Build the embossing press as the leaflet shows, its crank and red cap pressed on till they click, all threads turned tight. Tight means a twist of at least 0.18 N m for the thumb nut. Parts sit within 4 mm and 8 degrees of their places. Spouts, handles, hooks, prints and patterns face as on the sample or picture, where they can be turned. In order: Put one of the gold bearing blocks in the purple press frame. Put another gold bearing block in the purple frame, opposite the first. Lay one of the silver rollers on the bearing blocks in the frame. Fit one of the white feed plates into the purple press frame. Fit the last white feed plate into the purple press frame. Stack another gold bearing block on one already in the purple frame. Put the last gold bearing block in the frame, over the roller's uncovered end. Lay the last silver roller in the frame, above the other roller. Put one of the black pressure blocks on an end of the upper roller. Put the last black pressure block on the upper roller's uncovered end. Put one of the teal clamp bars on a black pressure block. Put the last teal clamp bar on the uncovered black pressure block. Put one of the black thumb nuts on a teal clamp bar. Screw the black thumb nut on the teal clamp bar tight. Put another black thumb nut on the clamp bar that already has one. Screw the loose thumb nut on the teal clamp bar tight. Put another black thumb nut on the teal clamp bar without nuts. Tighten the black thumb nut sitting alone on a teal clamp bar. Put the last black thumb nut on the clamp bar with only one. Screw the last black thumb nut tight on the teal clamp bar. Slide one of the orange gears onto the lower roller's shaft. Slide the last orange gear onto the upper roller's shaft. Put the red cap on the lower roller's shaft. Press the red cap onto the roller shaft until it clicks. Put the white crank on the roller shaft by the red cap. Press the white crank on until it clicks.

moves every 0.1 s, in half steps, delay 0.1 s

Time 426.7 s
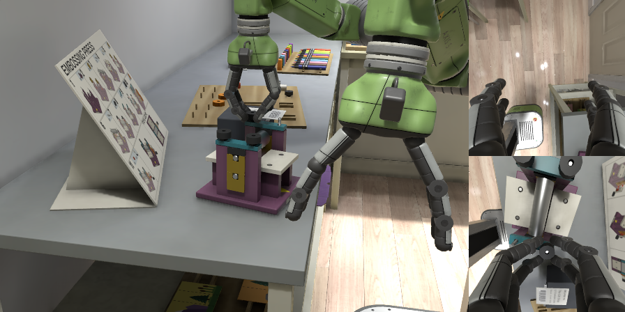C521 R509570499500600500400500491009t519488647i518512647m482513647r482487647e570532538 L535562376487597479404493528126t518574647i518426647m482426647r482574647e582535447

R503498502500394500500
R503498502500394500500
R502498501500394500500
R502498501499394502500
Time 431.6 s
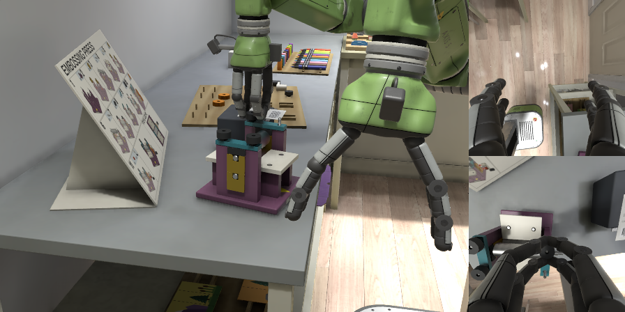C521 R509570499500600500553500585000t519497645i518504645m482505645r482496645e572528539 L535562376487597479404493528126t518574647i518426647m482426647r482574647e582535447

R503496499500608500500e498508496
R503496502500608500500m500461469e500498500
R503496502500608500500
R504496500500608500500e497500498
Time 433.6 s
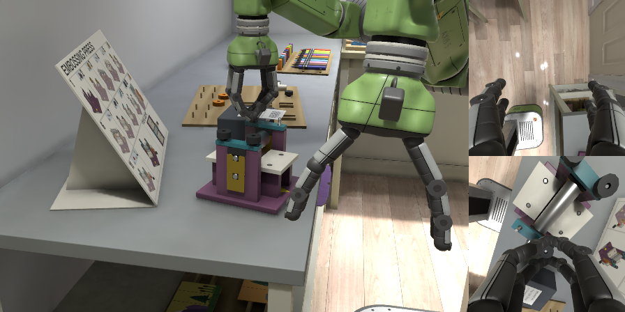C521 R509570499500600500400500504000t520500643i518507647m482505646r482499644e570532538 L535562376487597479404493528126t518574647i518426647m482426647r482574647e582535447

R504498500500602500500r500536471
R504498500500564500500
Ri500456464
hold
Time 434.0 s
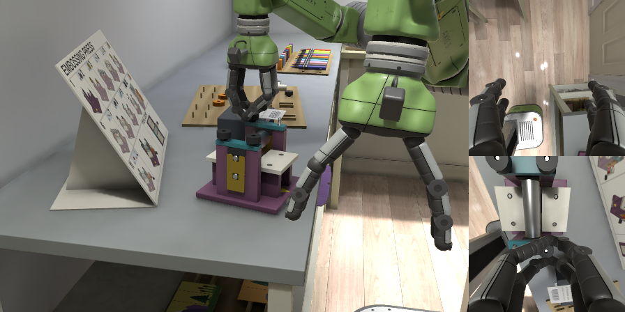C521 R509570499500600500409500542000t520501643i518508648m482506646r482499644e570534538 L535562376487597479404493528126t518574647i518426647m482426647r482574647e582535447

Rm500458467
Rt499523484i500457465m500458467r500535472
Rt499515490i500465475m500467477r500527481
Rt499500499i500486491m500487492r500507496
Rt499488503i500502498m500503499r500491502
Rt499488504i500504499m500504500r500489503
R505500499
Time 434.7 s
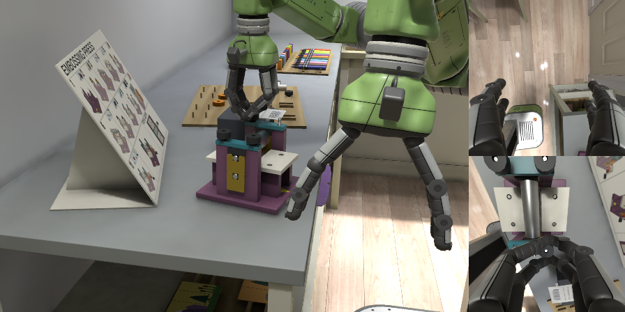C521 R508570499500600500409500542000t519496643i518509647m482510646r482497644e570534538 L535562376487597479404493528126t518574647i518426647m482426647r482574647e582535447

R505500499500492500500t499493503r500490503
R505498499500454500500m500501500r500490503
R502498501500414500500t500499500i500501500r500495501
R501500503500398500500t500501500r500499500
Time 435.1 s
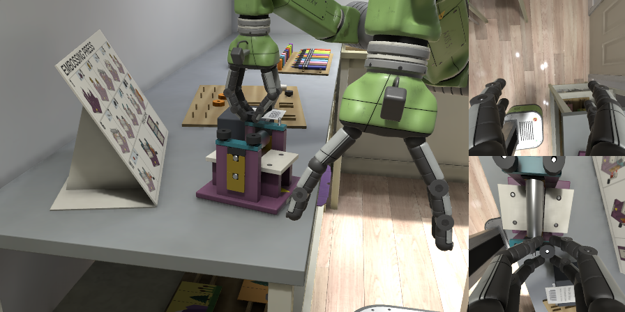C521 R509570498500600500400500510009t518487647i518512647m482512647r482486647e570533538 L535562376487597479404493528126t518574647i518426647m482426647r482574647e582535447

R502500504500394500500r500502500
R503498502500394500500
R502498501500394500500
R503498502500394500500
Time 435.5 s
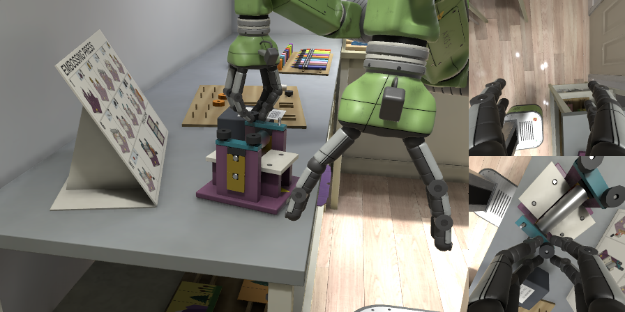C521 R509570499500600500424500435009t518488647i518512647m482512647r482487647e571530538 L535562376487597479404493528126t518574647i518426647m482426647r482574647e582535447

R503498502500392500500
R502498501500394500500
R502498501500394500500
R503498502500394500500
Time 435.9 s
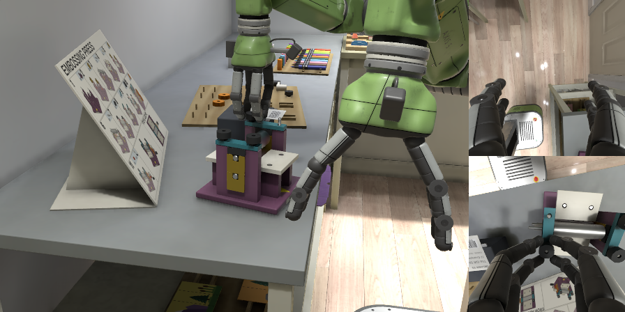C521 R509570499500600500494500400009t518488647i518512647m482512647r482488647e572526539 L535562376487597479404493528126t518574647i518426647m482426647r482574647e582535447

R503498502500394500500
R502500501500394500500
R502500501500394500500
R503498502500394500500
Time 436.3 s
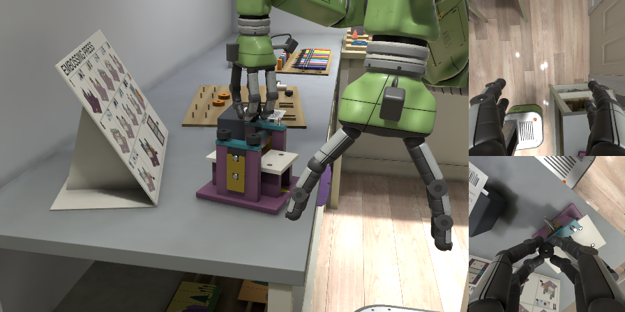C521 R509570499500600500568500427009t518488647i518512647m482512647r482488647e573522540 L535562376487597479404493528126t518574647i518426647m482426647r482574647e582535447

R503498502500392500500
R503498502500394500500e500494500
R502498501500394500500e500502500
R502498501500394500500e500502500
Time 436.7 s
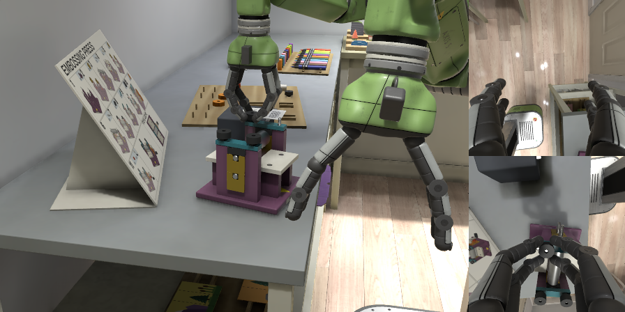C521 R509570499500600500600500498009t518488647i518512647m482512647r482488647e573520540 L535562376487597479404493528126t518574647i518426647m482426647r482574647e582535447

R502498501500392500500e500500500
R503498502500394500500e500502500
R503498502500394500500
R502498501500392500500
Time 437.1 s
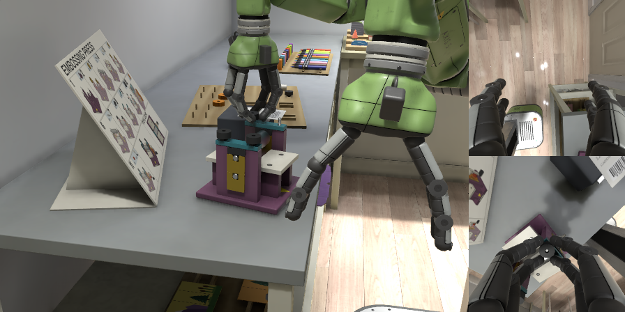C521 R509570499500600500577500563009t518488647i518512647m482512647r482488647e573520540 L535562376487597479404493528126t518574647i518426647m482426647r482574647e582535447

R502498501500400500500
R501498503500438500500
Re498518499
R503498502
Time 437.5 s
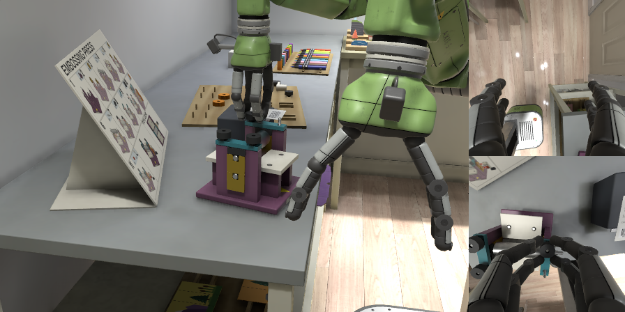C521 R509570499500600501530499595009t518488647i518512647m482512647r482488647e573518540 L535562376487597479404493528126t518574647i518426647m482426647r482574647e582535447

R503500502498500499500
Re500510500
hold
hold
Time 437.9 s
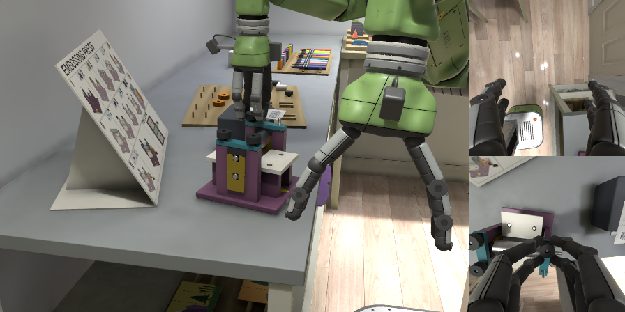C521 R509570499501600500529500596009t518488647i518512647m482512647r482488647e573519540 L535562376487597479404493528126t518574647i518426647m482426647r482574647e582535447

Rt500503500i500497500m500497500r500503500
Rt500506500i500495500m500495500r500506500
hold
Rt500505500i500495500m500495500r500506500
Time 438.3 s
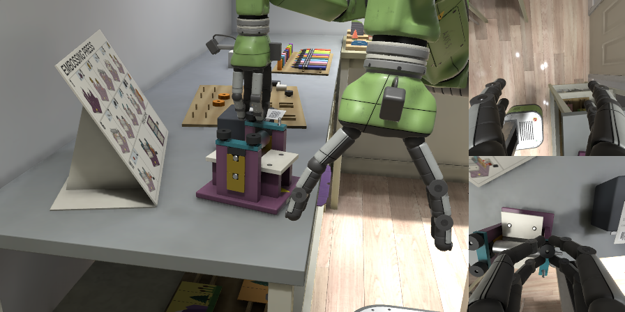C521 R509570499501600500529500596001t518492647i518509647m482509647r482492647e573519540 L535562376487597479404493528126t518574647i518426647m482426647r482574647e582535447

Rt500501499i500499499m500499499r500502499
Rt500514493i500481491m500481491r500520490
Rt500525485i500465478m500466478r500535477
Rt500532478i500457466m500458466r500543465
R503498502499508502500t500530479i500458467m500459467
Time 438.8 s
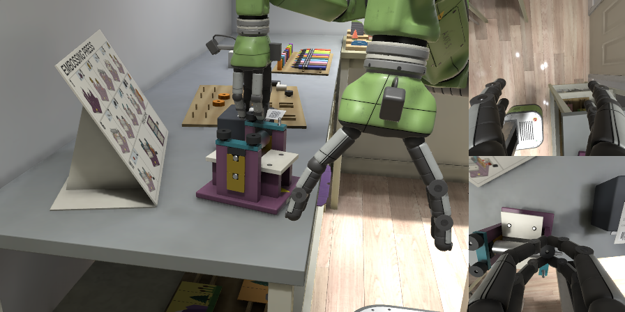C521 R509570499501600500529500596000t519496646i518506646m482506646r482496646e573519540 L535562376487597479404493528126t518574647i518426647m482426647r482574647e582535447

R503498502499544502500r500541467
R503496502500584500500i500459468m500459468
R503496499500602500500
R503498499500604500500
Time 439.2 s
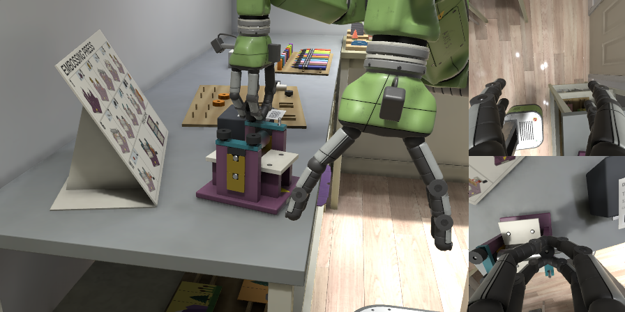C521 R509570499500600500573500568000t519497645i518503645m482505645r482499645e573523540 L535562376487597479404493528126t518574647i518426647m482426647r482574647e582535447

R503498502500604500500t499525484i500467476m500464475r500533475
R503498502500606500500t499528480i500464471m500461470r500536470
R504498500500606500500t499530479i500462469m500459467r500537468
R502498501500606500500
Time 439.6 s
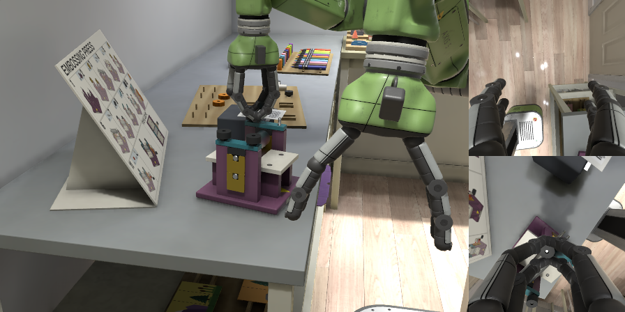C521 R509570499500600500600500506000t519496646i518502644m482506646r482499645e572527539 L535562376487597479404493528126t518574647i518426647m482426647r482574647e582535447

R502498501500606500500i500464471
R502496501500606500500r500536470e495504497
R502496501500606500500
R502498501500606500500t499532478e495498497
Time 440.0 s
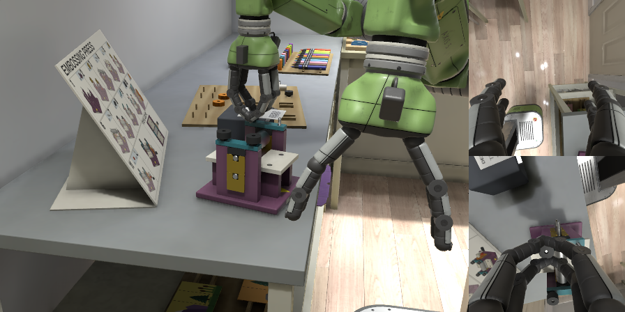C521 R509570499500600500574500433000t519494647i518501643m482507646r482500644e571530539 L535562376487597479404493528126t518574647i518426647m482426647r482574647e582535447

R503498499500604500500m500457466e497496498
R502498501500606500500e497498498
R503498502500606500500t499533477e497502498
R503498502500606500500r500535471e498502499
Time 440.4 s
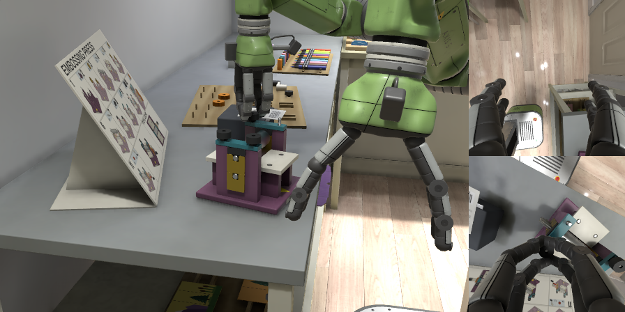C521 R509570498500600500494500400000t519493647i518501643m482509647r482502643e571530538 L535562376487597479404493528126t518574647i518426647m482426647r482574647e582535447

R503500502500606500500e500502500
R504498505499606502500e498500499
R506500506500608500500m500454464e500500500
R507502504498606499500r500532473e498502499
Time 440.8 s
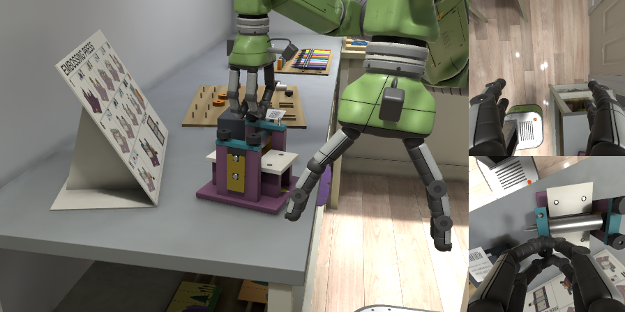C521 R508569498500600500425500434000t519493647i518500643m482511648r482504642e571529538 L535562376487597479404493528126t518574647i518426647m482426647r482574647e582535447

R505504503498606499500e500504500
R505508503500606500500i500466473
R503506502501606498500
R506508501501598498500
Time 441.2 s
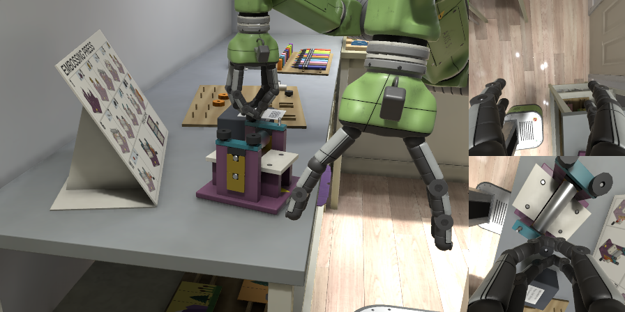C521 R509569499500600500400500508000t519494647i518500643m482511648r482504642e570531538 L535562376487597479404493528126t518574647i518426647m482426647r482574647e582535447

R503508502500562500500
hold
R507506500
hold
